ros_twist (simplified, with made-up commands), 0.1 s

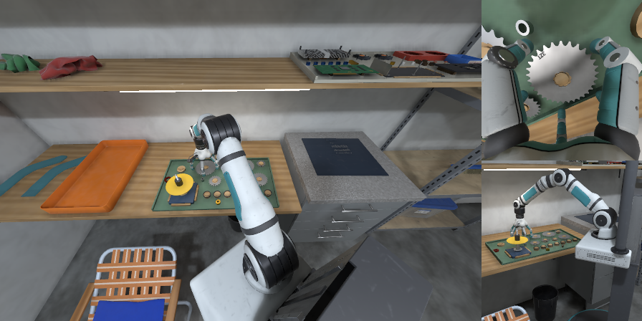R 693 -92 48, 0 0 -100, 82 -57 -1, 138, tips 0 -77 147, 73 -24 147, 45 63 147, -46 63 146, -73 -24 146. Base. Camera 9 138 781, 57 -42 -71, -59 -81 0

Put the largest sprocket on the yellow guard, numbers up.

twist: {linear: {x: 0.003, y: 0.000, z: -0.038}, angular: {x: 0.00, y: 0.00, z: 0.00}}
gripper: {position: 0.139}
thumb: {thumb_x: 0.000, thumb_y: 0.000, thumb_z: 0.000}
index: {index_x: 0.000, index_y: 0.000, index_z: 0.000}
middle: {middle_x: 0.000, middle_y: 0.000, middle_z: 0.000}
ring: {ring_x: 0.000, ring_y: 0.000, ring_z: 0.000}
little: {little_x: 0.000, little_y: 0.000, little_z: 0.000}
cmd_vel: {linear: {x: 0.000, y: 0.000}, angular: {z: 0.00}}
